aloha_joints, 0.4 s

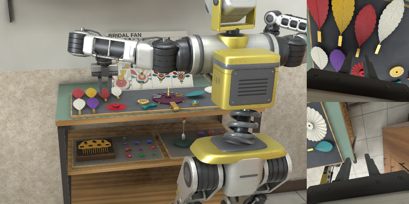R joints 103 71 -93 104 96 -98 34, 413 -355 163, 0 0 -100, 0 -100 0, 38. L joints 98 60 -108 86 -85 79 23, 481 371 62, 1 0 -100, -2 -100 0, 28. Torso joints 372. Base. Camera -1064 510 561, 92 -21 -34, -22 -98 1
[1.715, 1.050, -1.891, 1.500, -1.486, 1.374, 0.408, 0.26, 1.794, 1.235, -1.623, 1.817, 1.681, -1.706, 0.589, 0.35, 0.372, 0.000, 0.000, 0.000]

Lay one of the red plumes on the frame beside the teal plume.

[1.684, 1.041, -1.897, 1.493, -1.499, 1.341, 0.409, 0.26, 1.794, 1.234, -1.623, 1.816, 1.681, -1.706, 0.589, 0.35, 0.372, 0.000, 0.000, 0.000]
